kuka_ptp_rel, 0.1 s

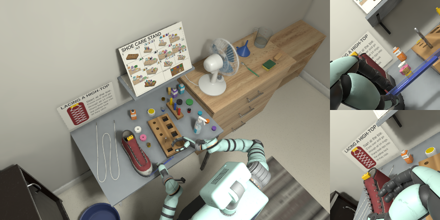R joints 27 52 -28 137 42 -50 140, 445 -75 244, 19 97 -16, 95 -22 -24, 30, tips 13 18 104, 17 60 105, 3 61 105. L joints 16 13 -45 119 -13 -75 74, 455 18 75, 53 -14 -84, -84 5 -54, 4, tips 14 -30 105, 17 -47 106, 2 -45 105. Torso joints 232. Base. Camera 42 364 1505, 42 -36 -83, -62 -78 3

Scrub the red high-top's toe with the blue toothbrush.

R: GRIP(29.8)
L: PTP_REL {A1 0.11, A2 -0.35, A3 -0.72, A4 -1.02, A5 -2.05, A6 -0.32, A7 0.03}
L: GRIP(0.0)
